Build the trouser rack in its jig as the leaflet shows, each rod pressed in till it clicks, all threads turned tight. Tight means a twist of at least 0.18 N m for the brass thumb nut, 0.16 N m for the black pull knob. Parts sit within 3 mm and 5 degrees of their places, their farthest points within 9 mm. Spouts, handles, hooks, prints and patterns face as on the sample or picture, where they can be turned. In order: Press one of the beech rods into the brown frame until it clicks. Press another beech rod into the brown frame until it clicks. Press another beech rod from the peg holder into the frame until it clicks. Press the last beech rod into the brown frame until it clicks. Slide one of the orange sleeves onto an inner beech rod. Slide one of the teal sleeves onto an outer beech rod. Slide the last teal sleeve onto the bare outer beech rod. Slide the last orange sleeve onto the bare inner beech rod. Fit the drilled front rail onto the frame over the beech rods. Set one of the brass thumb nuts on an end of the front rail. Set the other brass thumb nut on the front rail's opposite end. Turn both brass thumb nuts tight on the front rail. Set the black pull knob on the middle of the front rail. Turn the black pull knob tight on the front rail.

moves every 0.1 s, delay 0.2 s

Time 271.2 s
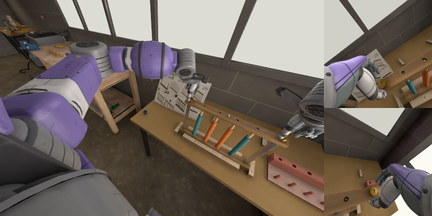C544 R613583305500600500597500522045t514516624i524576625m506576626r490541564e607513229 L535583362500600500443500418047t516484624i523421624m506422625r490459564e445530335 E537544

R500479500 L500479500
R500490500 L500490500
hold
hold
hold
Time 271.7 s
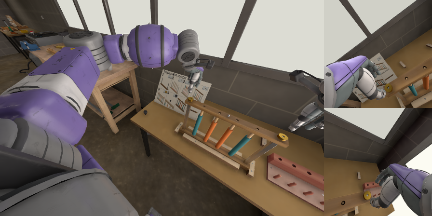C544 R613573305500600500597500523045t515517624i524576625m506576626r490540566e607509227 L535573362500600500443500418045t515483624i524424625m506423625r490460566e446526335 E537544

L495504503500498500500t500503500i500497500m500497500
L488510507500495500500
L480519512500492500500
L474524515500490500500
L468529519500487500500
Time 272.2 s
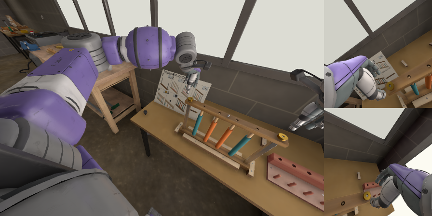C544 R613573305500600500597500523045t515517624i524576625m506576626r490540566e607509227 L531577365500600500448500415050t515485624i524421625m506421625r490460566e443528335 E537544

L463533521500486500500
L462534522500485500500
L461535523500484500500e483509495
L463534522500484500500
L463533522500484500500
